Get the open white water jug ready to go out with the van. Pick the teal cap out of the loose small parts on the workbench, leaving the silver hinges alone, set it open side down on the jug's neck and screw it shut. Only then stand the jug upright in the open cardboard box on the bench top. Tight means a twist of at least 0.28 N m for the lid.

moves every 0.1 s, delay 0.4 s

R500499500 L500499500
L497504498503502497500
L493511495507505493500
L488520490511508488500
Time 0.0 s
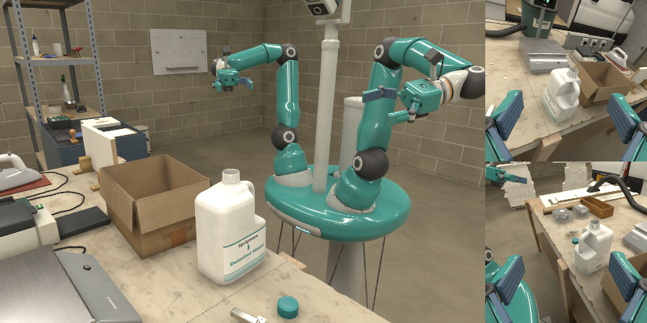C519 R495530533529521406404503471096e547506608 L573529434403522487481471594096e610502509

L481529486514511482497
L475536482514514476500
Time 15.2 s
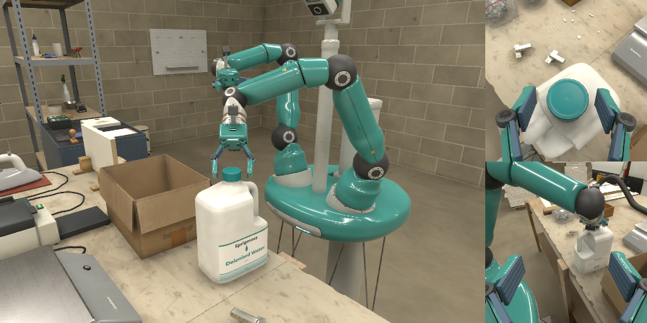C519 R495530533529521406404503471096e547506608 L493569440498561421400501504070e564514480

L500499501498500500500
hold
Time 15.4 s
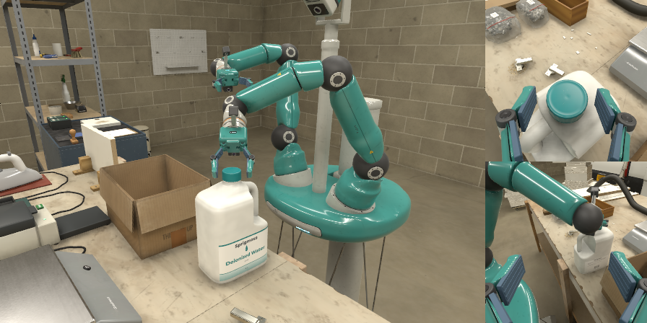C519 R495530533529521406404503471096e547506608 L493569441498550413400501503070e562514481

hold
L501499500500500500460
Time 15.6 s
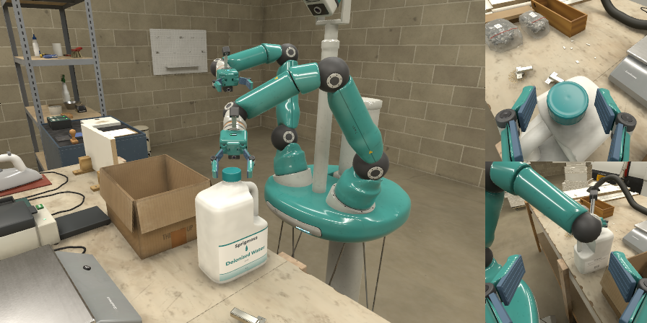C519 R495530533529521406404503471096e547506608 L493569440498543410400500502070e560515482

L501499500500500500460
L500499500500500500460
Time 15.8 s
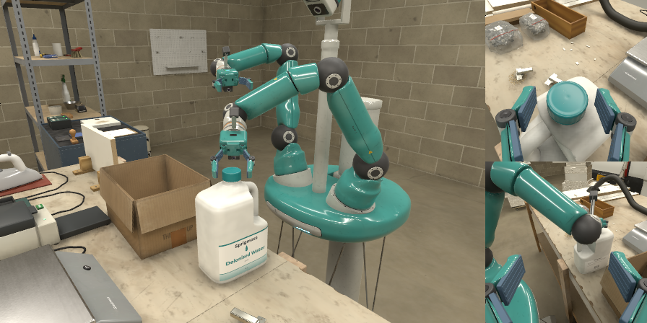C519 R495530533529521406404503471096e547506608 L493569440498542409400500503070e560515482

hold
L500499500500499500460
L501499500500500500460
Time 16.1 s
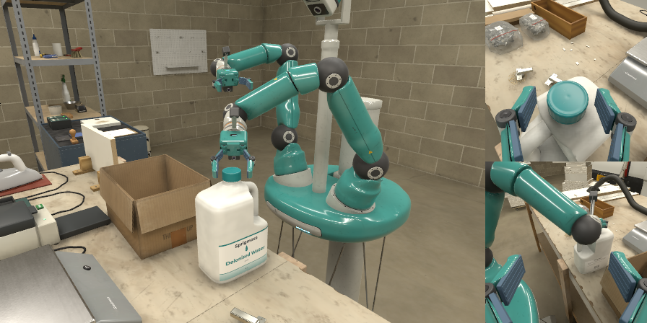C519 R495530533529521406404503471096e547506608 L494569440498542409400500503070e560515482

L502499500500500500490
L502499500501499500490
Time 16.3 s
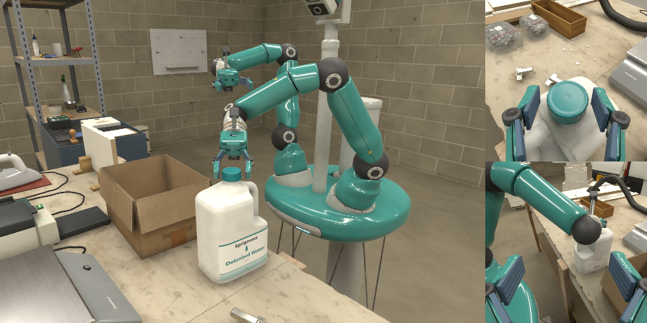C519 R495530533529521406404503471096e547506608 L493569440498542409400500503057e560515482

L502498499501499500490
L502491499
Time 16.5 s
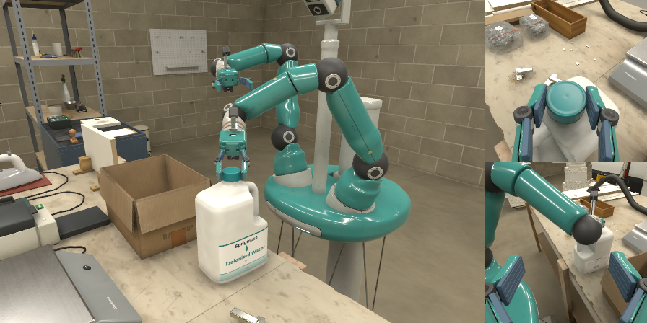C519 R495530533529520406404503471096e547506608 L493569441498542409400500502046e559515482

L502482499
L501468500
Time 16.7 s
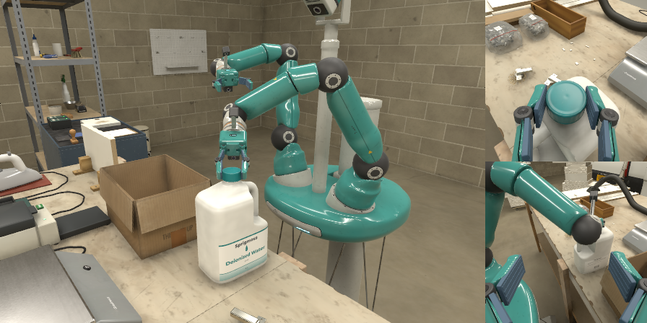C519 R495530533529521406404503471096e547506608 L493569441498542409400500503046e560515482

L501454503
L502442506
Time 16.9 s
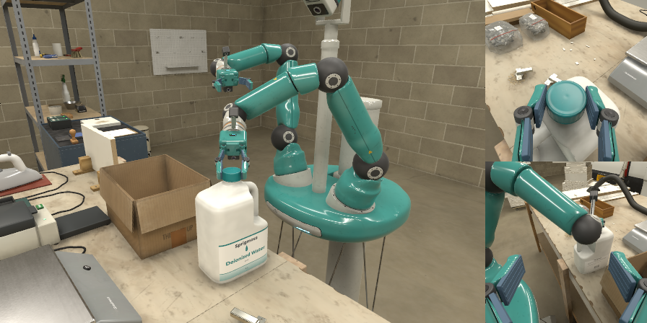C519 R495530533529521406404503471096e547506608 L493569440498542409400500503046e560515482

L502439504
L501440503
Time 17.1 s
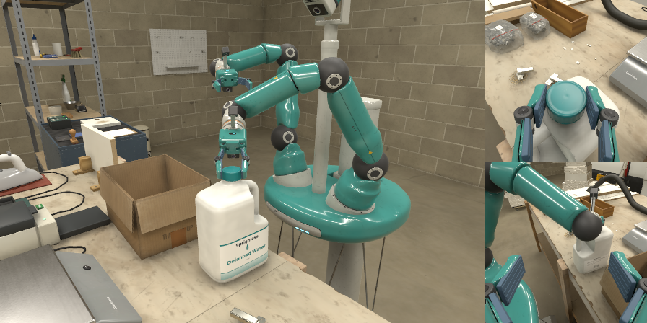C519 R495530532529521406404503471096e547507608 L493567439499544410400501502046e560515482

L500441503498501501500
L495440506498503501500
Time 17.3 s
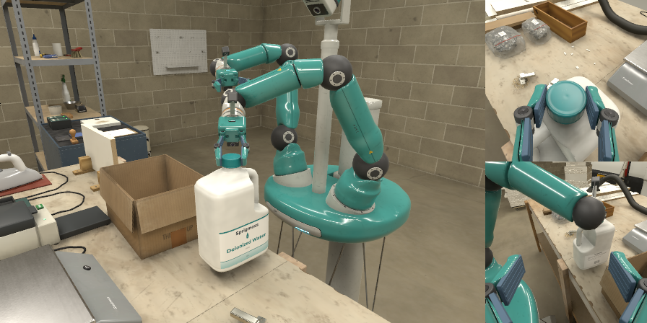C519 R495530533529521406404503471096e547506608 L493557440499544410400501502046e562514483

L490442511498506501500
L483452518498511502500
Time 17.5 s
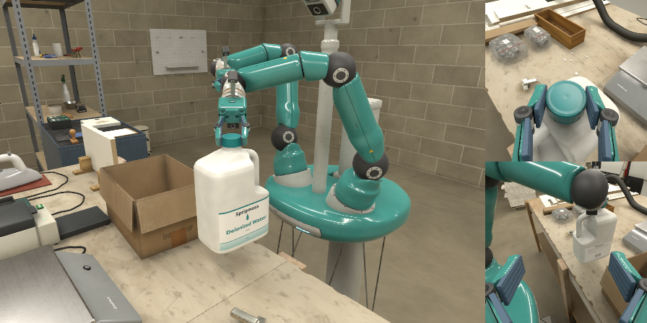C519 R495530533529521406404503471096e547506608 L493545440499544410400501502046e565512484

L477462522498516502500
L475473523499518502500
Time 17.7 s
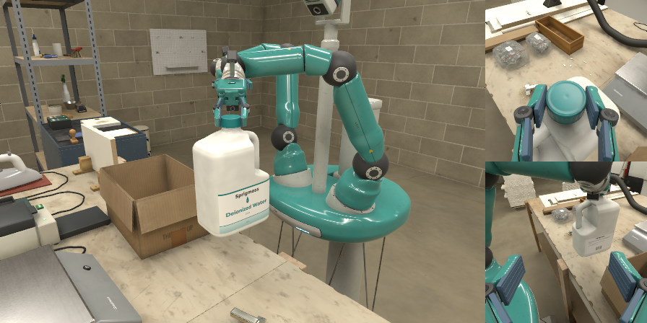C519 R495530532529521406404503471096e547506608 L493533440498544410400501503046e566511485

L477482522499519502500
L480489520499519501500
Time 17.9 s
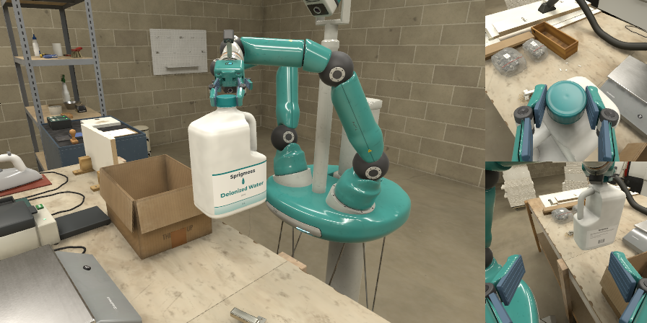C519 R495530532529521406404503471096e547506608 L490522443493544410400502508046e564512487

L481491519499519501500
L482492519499519501500
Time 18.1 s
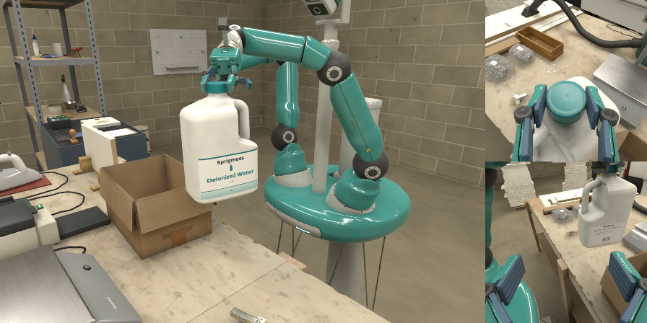C519 R495530533529521406404503471096e547506608 L484517448481544412402501521046e564512490

L482493519499519502500
L483494518499519502500
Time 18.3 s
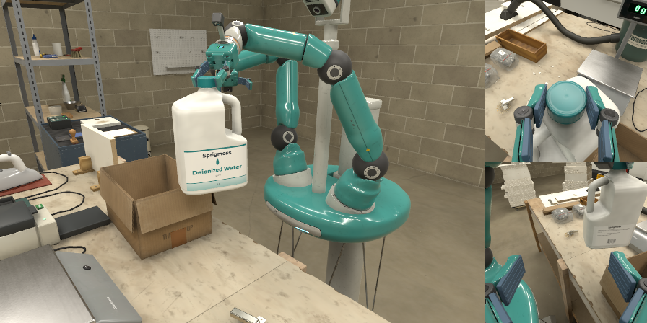C519 R495530533529521406404503471096e547506608 L478515452468544416406500535046e565511491

L483493518499519501500
L484492518500518501500
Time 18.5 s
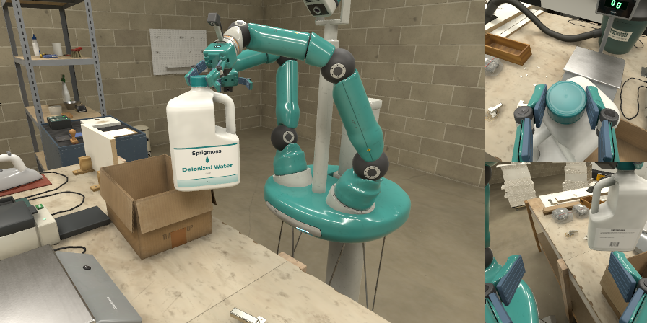C519 R495530533529521406404503471096e547506608 L474515456457544421413501549046e567510491

L484492518500518502500
L483492518500519502500
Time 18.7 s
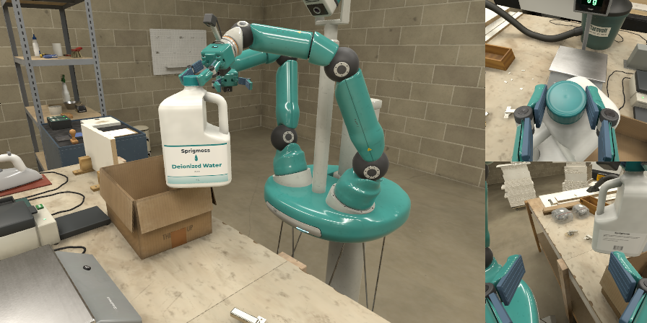C519 R495530533529521406404503471096e547506608 L469515460446544428420501561046e569509490

L483493518500519502500
L482492518500519502500
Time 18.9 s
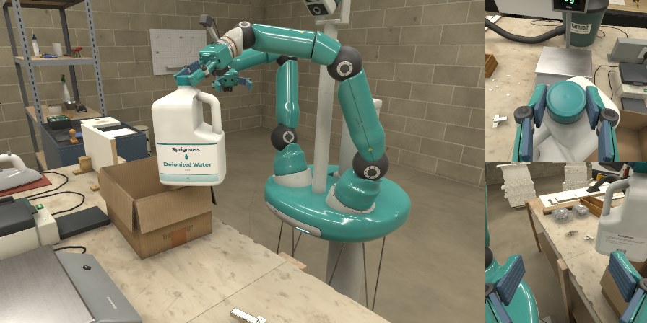C519 R495530533529521406404503471096e547506608 L465515463436544437430501571046e571508489

L481492520500519502500
L480491521500518502500
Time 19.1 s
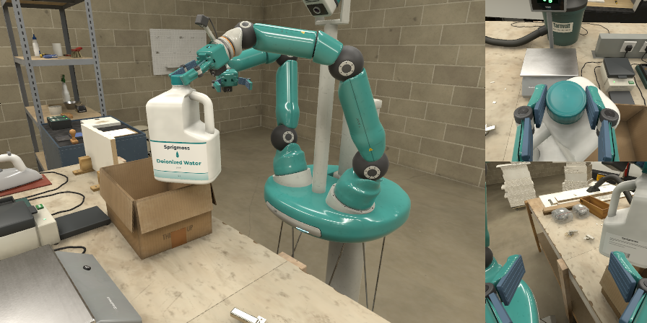C519 R495530533529521406404503471096e547506608 L460515467428544447441500581046e571508488

L480491521500518502500
L481491520500516502500
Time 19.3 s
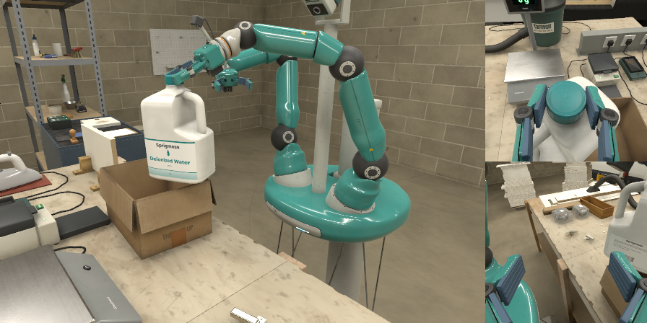C519 R495530533529521406404503471096e547506608 L456516471421544458453500588046e572508487

L482491519500514502500
L483490518500510502500
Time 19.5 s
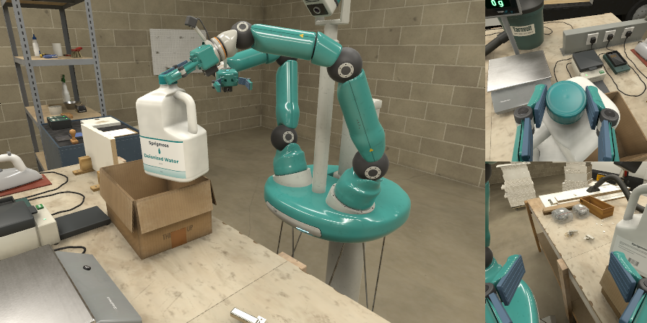C519 R495530533529521406404503471096e547506608 L451516475416544470466500594046e570509487

L485489516500506503500
L490490513
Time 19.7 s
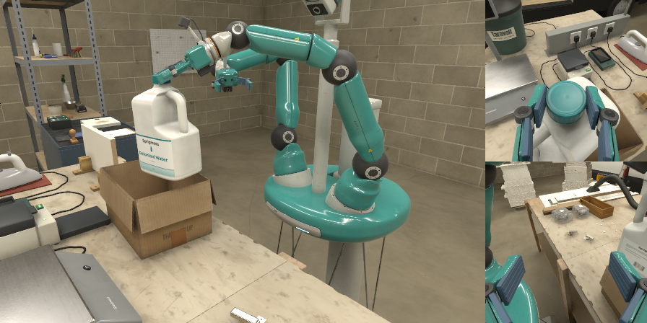C519 R495530533529521406404503471096e547506608 L446516479412544481479500598046e567511486

L495490509
L500489505
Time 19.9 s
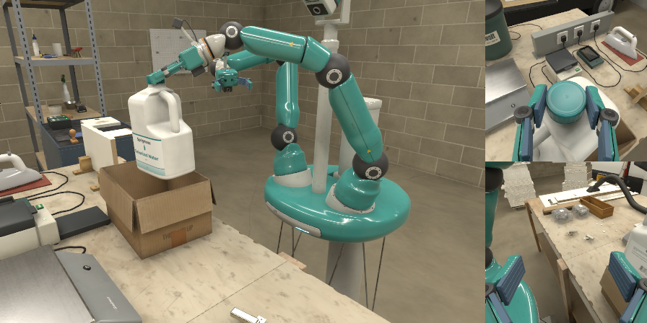C519 R495530533529521406404503471096e547506608 L441516483411545490489500599046e562513487

L503489502
hold
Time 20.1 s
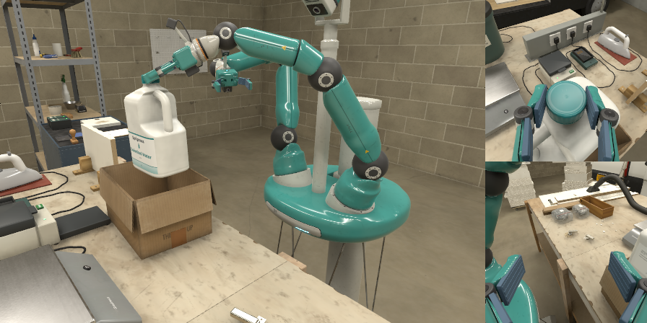C519 R495530533529521406404503471096e547506608 L437516486410544493492500600046e558515488

hold
hold
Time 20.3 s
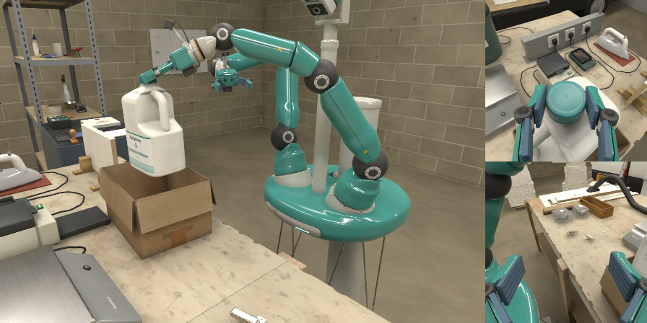C519 R495530533529521406404503471096e547506608 L435516488410544493492500600046e555517489

hold
L504489501
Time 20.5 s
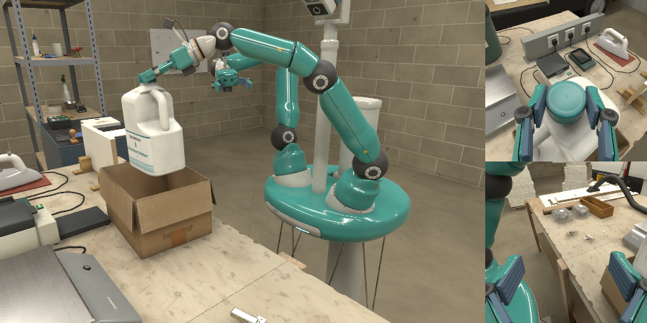C519 R495530533529521406404503471096e547506608 L435516488410544493492500600046e555517490

L505487502
L506487502
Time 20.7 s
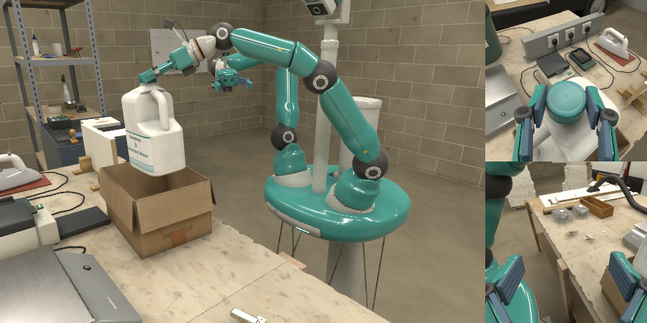C519 R495530533529521406404503471096e547506608 L435516488410544493492500600046e555517490

hold
L504490501
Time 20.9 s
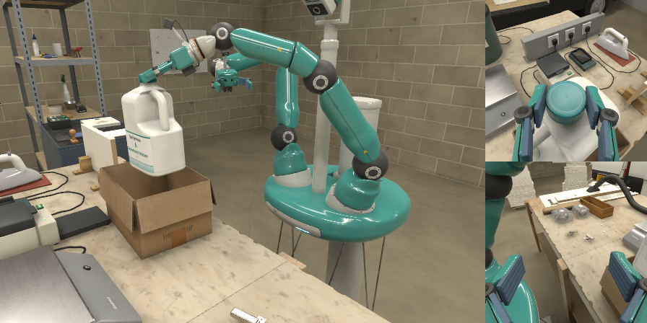C519 R495530533529521406404503471096e547506608 L435516488410544493492500600046e555517490

hold
hold
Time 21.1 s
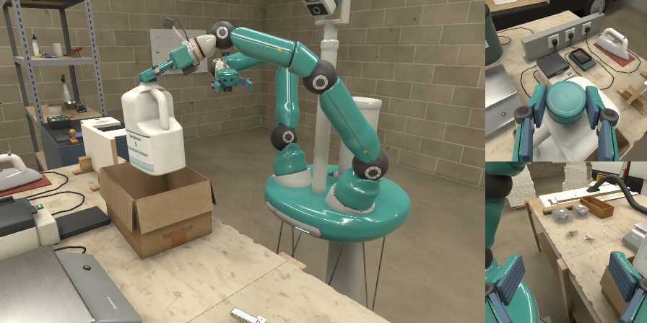C519 R495530533529521406404503471096e547506608 L435515488410544493492500600046e555517490

hold
hold
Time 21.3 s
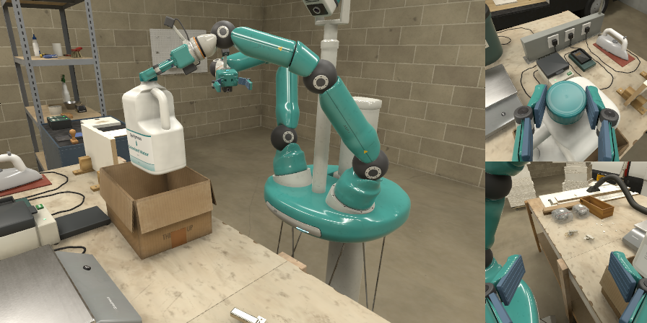C519 R495530533529521406404503471096e547506608 L436515488410544493492500600046e555517490

L504501501
L504513501
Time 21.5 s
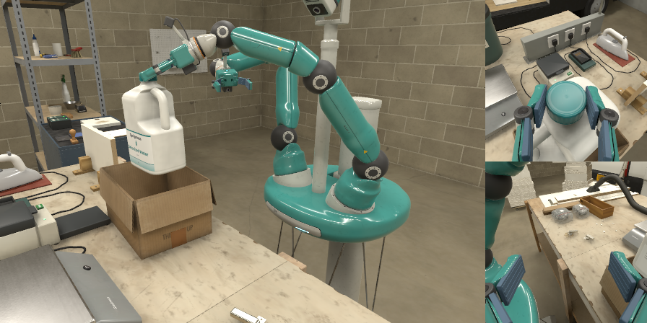C519 R495530533529521406404503471096e547506608 L435515488410544493492500600046e555517490

L504525501
L504529501
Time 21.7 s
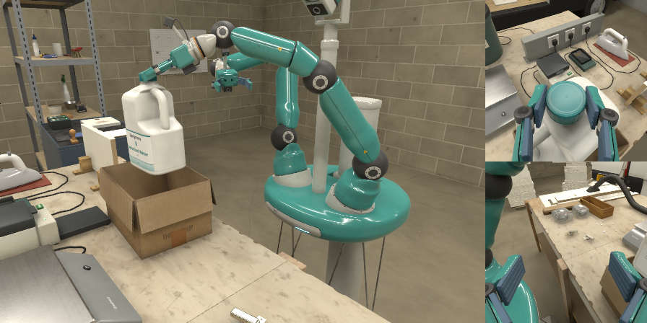C519 R495530533529521406404503471096e547506608 L435515488410544493492500600046e555517490

L504535501
L504538501
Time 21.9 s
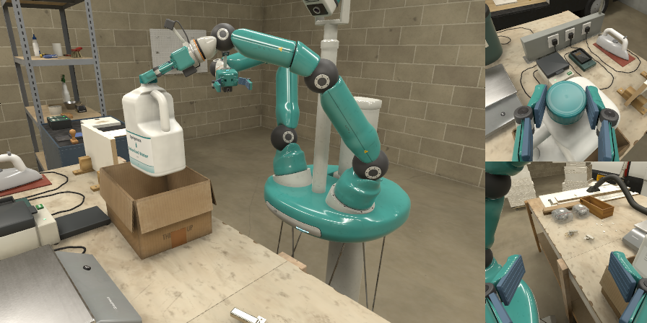C519 R495530533529521406404503471096e547506608 L436518488410543493492500600046e555516489

L504539501
L504537502
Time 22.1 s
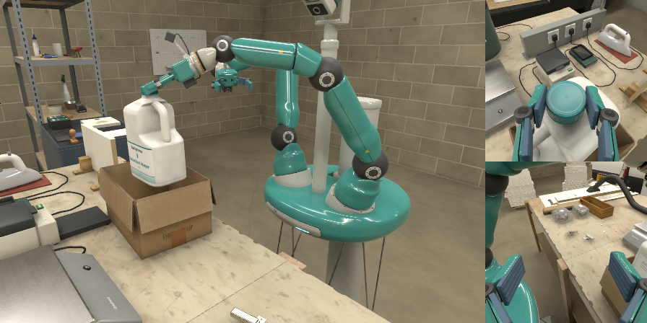C519 R495530533529521406404503471096e547506608 L435526488410543492492500600046e558515488

L504533502
L504528503
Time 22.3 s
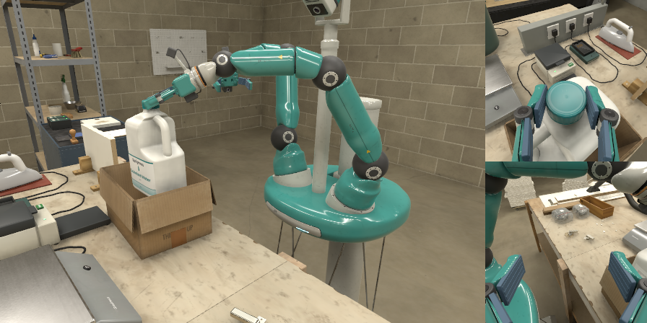C519 R495530533529521406404503471096e547506608 L436537488410543492492500600046e560514486

L504521503
L504515502
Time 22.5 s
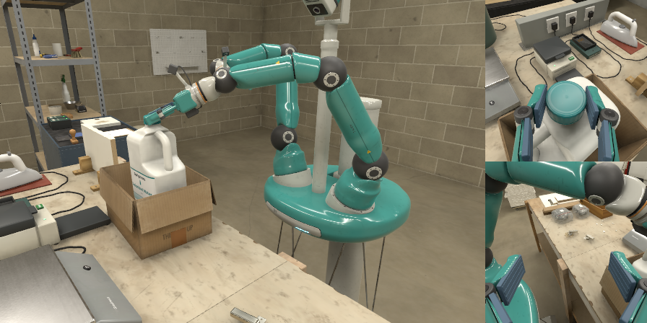C519 R495530533529521406404503471096e547506608 L436547487410543492492500600046e560515485

L504509500
L504504500500500502500
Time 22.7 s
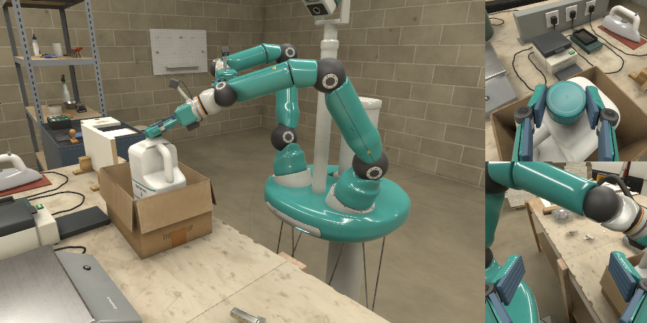C519 R495530533529521406404503471096e547506608 L436556488410543493492500600046e559515484

L503500500
L503498501
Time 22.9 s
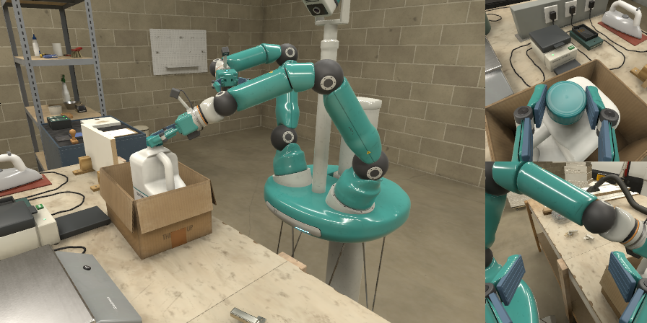C519 R495530533529521406404503471096e547506608 L436562488410543493492500600046e557516484

hold
hold
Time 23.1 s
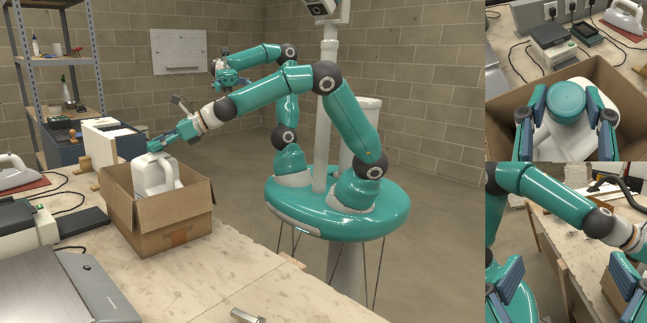C519 R495530533529521406404503471096e547506608 L436566488410543493492500600046e556517483

hold
L500498500500500500514
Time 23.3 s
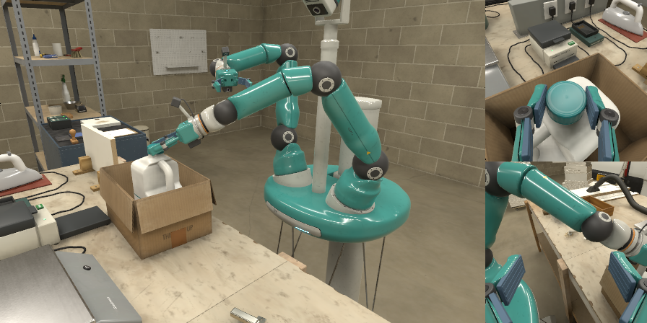C519 R495530533529521406404503471096e547506608 L436568488410543493492500600046e556518483

hold
hold
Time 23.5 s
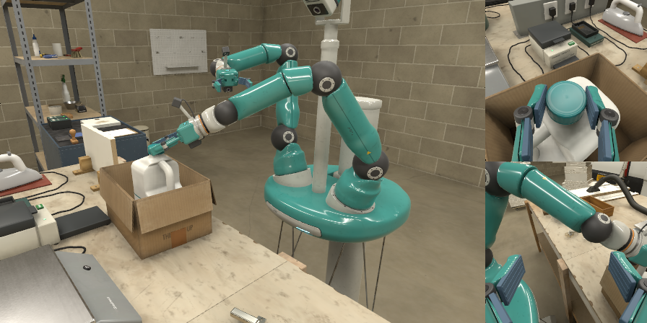C519 R495530533529521406404503471096e547506608 L436568488410542493492500600046e556518483

hold
L502502501500500499536
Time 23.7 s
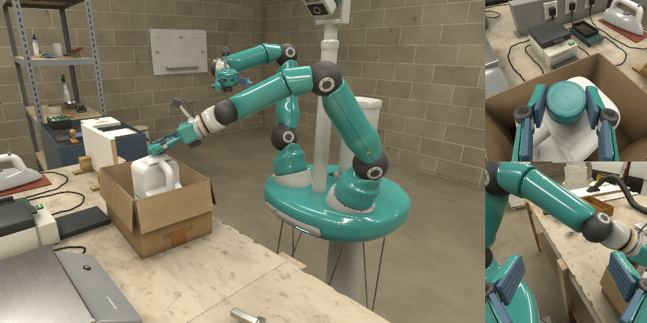C519 R495530533529521406404503471096e547506608 L436568488410542493492500600046e556518483

L511492501
L521480502
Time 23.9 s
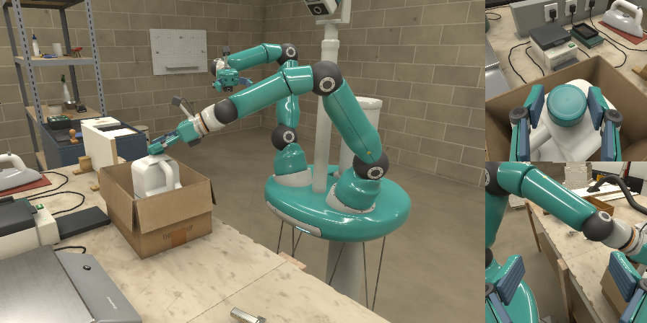C519 R495530533529521406404503471096e547506608 L436566488409542493492500600058e556518483

L530472503
L534469504
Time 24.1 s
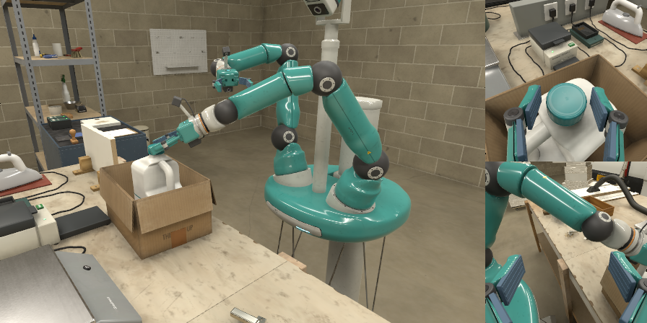C519 R495530533529521406404503471096e547506608 L436567488410542493492500600061e556518483

L533469503
L530472503
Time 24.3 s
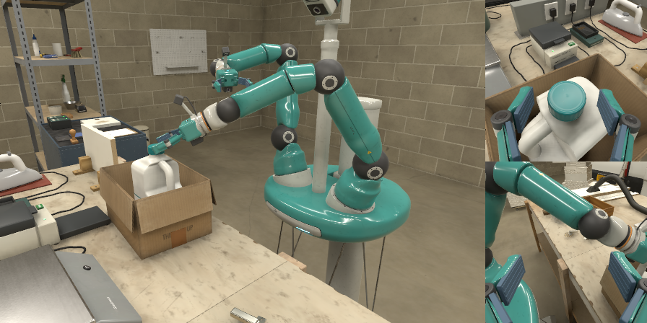C519 R495530533529521406404503471096e547506608 L439564488410542493492500600082e558516483

L525477503
L519482502
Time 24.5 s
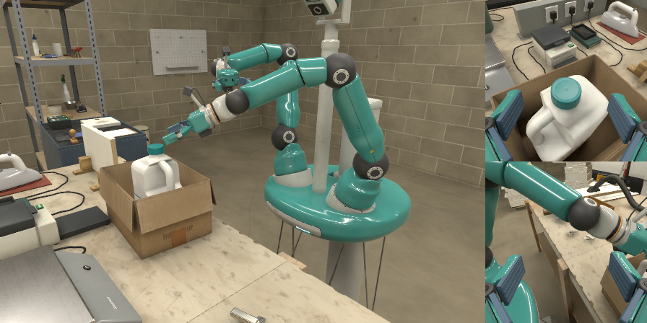C519 R495530533529520406404503471096e547506608 L446558489410542493492500600096e564513482

L510490501
hold
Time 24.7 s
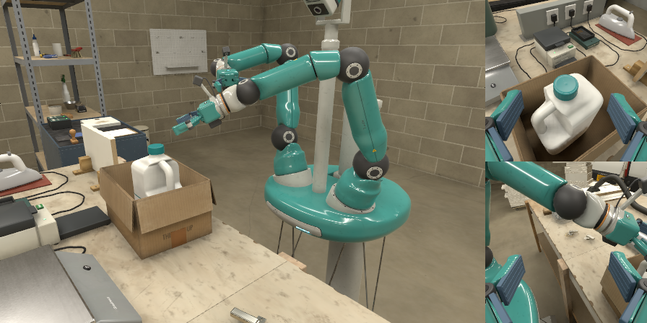C519 R495530533529520406404503471096e547506608 L453551489409542493492500600096e573509482

hold
hold
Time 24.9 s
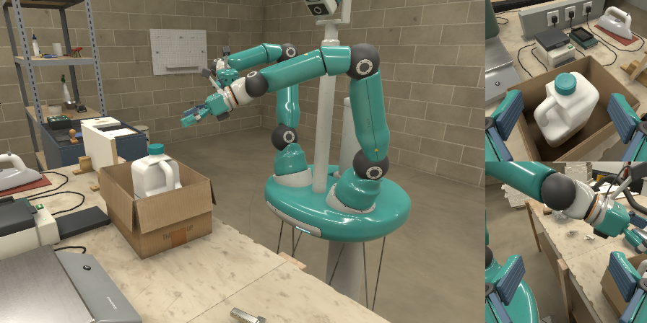C519 R495530533529521406404503471096e547506608 L458547490410542493492500600096e579507482

hold
L500499500
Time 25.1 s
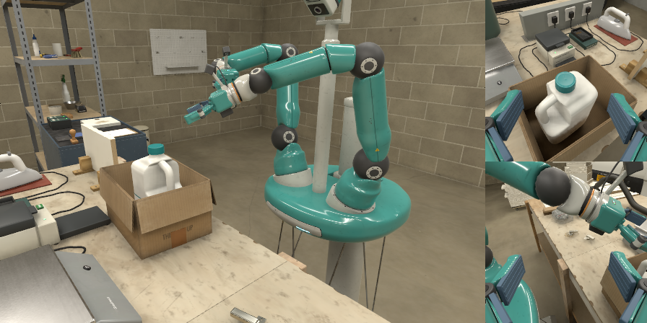C519 R495530533529521406404503471096e547506608 L460545490410542493492500600096e582506482

L499501500
L498502499
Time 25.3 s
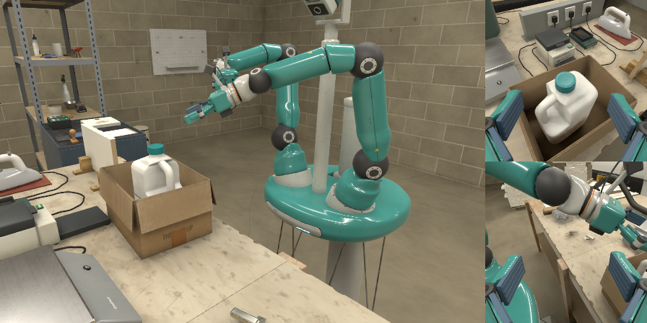C519 R495530533529521406404503471096e547506608 L460545490410542493492500600096e582506482

hold
hold
hold
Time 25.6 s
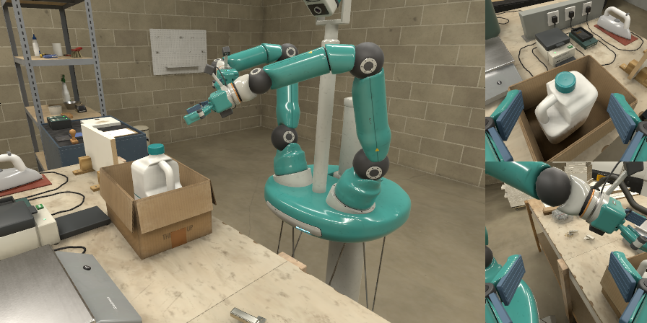C519 R495530533529521406404503471096e547506608 L460545490410542493492500600096e582506482

hold
hold
